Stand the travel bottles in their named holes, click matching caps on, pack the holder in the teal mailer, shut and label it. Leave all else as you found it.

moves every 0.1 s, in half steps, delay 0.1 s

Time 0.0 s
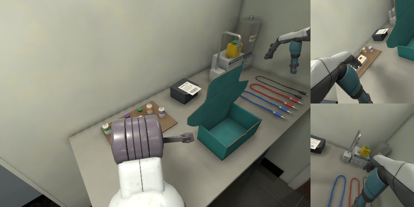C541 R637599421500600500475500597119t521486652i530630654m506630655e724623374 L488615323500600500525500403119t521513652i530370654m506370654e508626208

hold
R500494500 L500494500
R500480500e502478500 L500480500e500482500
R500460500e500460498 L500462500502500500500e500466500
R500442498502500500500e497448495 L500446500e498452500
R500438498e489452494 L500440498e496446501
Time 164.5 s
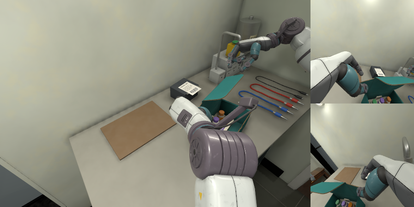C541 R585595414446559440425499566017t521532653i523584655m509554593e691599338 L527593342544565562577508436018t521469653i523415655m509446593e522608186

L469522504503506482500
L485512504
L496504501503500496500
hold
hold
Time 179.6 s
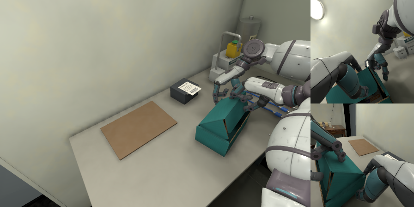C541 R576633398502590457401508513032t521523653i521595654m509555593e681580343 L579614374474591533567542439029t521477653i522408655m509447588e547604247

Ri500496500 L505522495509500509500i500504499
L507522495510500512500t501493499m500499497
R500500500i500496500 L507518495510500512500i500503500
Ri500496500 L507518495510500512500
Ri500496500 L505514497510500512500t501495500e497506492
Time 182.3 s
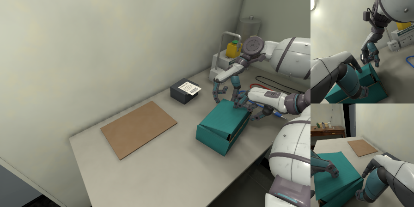C541 R575630401501590457401508514030t521523653i522591654m509555593e678578343 L586623370482595526570532436034t521478653i521403654m509445584e550609246

R503466559517518511500t500505500i500496500m500500498 L505512497490500488500
R505468563522524513500t500502500i500498500m499500500e558496521 L507512497489500490500
R505474565524528514500i500498500 L506510499491500491500
R503474563526528516500t500504499i501495499m500500499 L504510499493500491500
R496480554526528516500t500501500i500499500m501500500 L502510498493500493500
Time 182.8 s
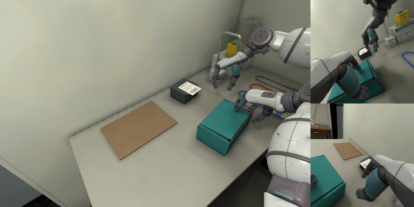C541 R575622417487596474405496532024t522527653i522589655m508554593e686574346 L587626369490598519572521434033t521478653i522404654m509445584e551610246

R489482545526528516500t500504500i500497500m500500499 L500506498i500504500
R481484532526528516500t500499500i500502500m500500501 L500490500498500498500
R475488519526528516500i500501500 L498470498
R467492503526528516500 L487452492503500496500t501497500i500502500m500500509e482480497
R459494490526528516500 L467448479503500492500t500495500i500504500
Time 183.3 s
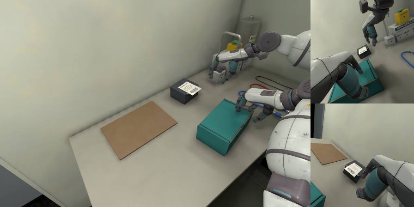C541 R571618427472596500417476550023t522528653i523588654m509554592e698577348 L587623369492598517572517433031t521478653i522407654m509445584e552610247

R451498475526526514500 L444460466506502487500t500495500i500504500
R446502466524524514500e508514497 L427474457509502481500t500496500i500504500
R443504461524524514500e493530491 L420482452509502479500t500496500i500504500
R443502461524524514500 L414482449509502477500t500496500i500504500
R447504462522522513500 L415482447511502477500t500496500i500504500e449508408
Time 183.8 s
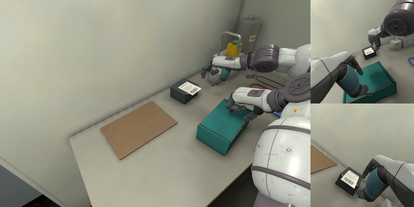C541 R558617422464589527433456560023t522528653i522588654m509554593e702581347 L573615360506597523573512433022t521472653i522413654m509445593e541609235

R458504472519518511500 L411482447512502475500t500495500i501504500e452506402
R469502479513514508500 L411482445512502475500t500495500i501504500e456504403
R483500489 L413482447511502477500t500495500i501504500e463504408
R494502497504504501500 L420486450511502479500t500495500i500504501e470502417
R502500502502502500500 L439488463509502483500t500495500i500504501e479498436
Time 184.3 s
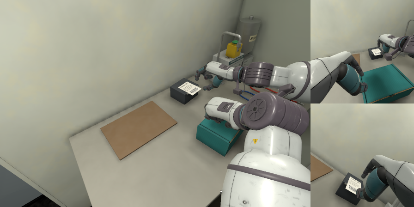C541 R550617417462583541444445561023t522528653i522588654m509554593e695593342 L551610347525591532574503432012t522464653i524419655m509445593e530611212

L459492476506500489500t500495500i500505500
L479498489t500495500i501507500
R500502500 L492500497500500498500t500495500i501507500
Lt500495500i501507500
Lt500495500i501507500
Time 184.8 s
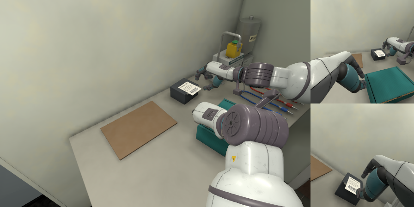C541 R550617418462583541444444561023t522528653i522588654m509554593e695594341 L544609343532588535573500432000t522457654i524428656m509445593e526611202

Lt500495500i501506500
Lt499495500
Lt499499499i500503499
R495512503 Lt500495498i501506498m500500499
R491532509 Lt500496499i500505499m500501496
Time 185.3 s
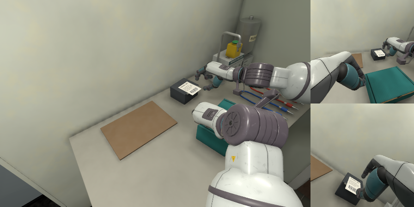C541 R550617418462583542444444561023t522528653i522588654m509554593e695594341 L544609343532588535573500432000t521452653i525434655m509445593e526611202

R486556514 L500500500
R483566520 Lm500500496
R479562521500502500500e464516485 Li501504499m500500497
R477546521i500501500 Lm500500497
R476526523 Lm500500498
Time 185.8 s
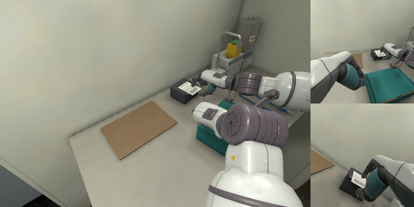C541 R546630422463583541445444562023t522528653i522588654m509554593e688598338 L544609343532588535573500432000t521451654i525435655m509446587e526611202

R478512523t500504500i500497500 Lt500497499i500502499m499500500
R485498518t500501500i500499500 Lt500498499m500500503
R493484509t500501500i500499500 Li500501500m500500504
R500480500t500504499i500495499m500500498 Lt500497499i500498500m500500504
Rt500500501i500499500m500500501 Lm500500503
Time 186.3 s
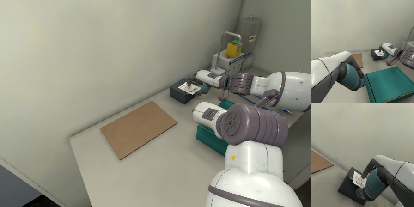C541 R542631426463583542445444562021t522530653i523587655m509554592e681596337 L544609343532588535573500432000t521453654i525437655m509446589e526611202

R503496496t500502501i500497501m500500501 Li500499500
R502500498t499503501i500498501
R502498498t500505500i501495500
R502500498t500505500i501493500
R503498496t500505500
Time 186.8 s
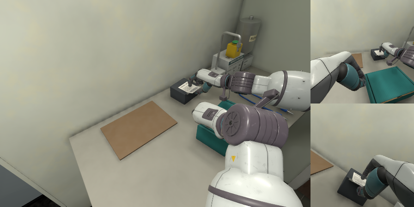C541 R543630425463583542445444562013t521535654i523582655m509554593e682596337 L544609343532588535573500432000t521453654i525437655m509446591e526611202

Rt500505500i500494500 Lt500497499
R504500499t500505500i501494500 Li500498501
Rt500505500i501494500
R502500498t500505500i501494500
Rt499505500i500494500 Lt500496498i500501499m500500499
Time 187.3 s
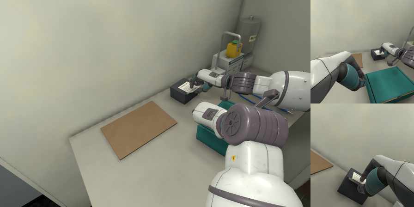C541 R543630425463583542445444562000t522542654i524572655m509554593e683597338 L544609343532588535573500432000t521453653i526435655m509446591e526611202

R503500496t499505500i500494500 Lt500495498m500500498
Rt500506500 Lt500496499m500500497
Li500499500
R502500498t501506498i501492498m500500499 Lt500496499
Rt501510496i502487496m500499496 Li500498501
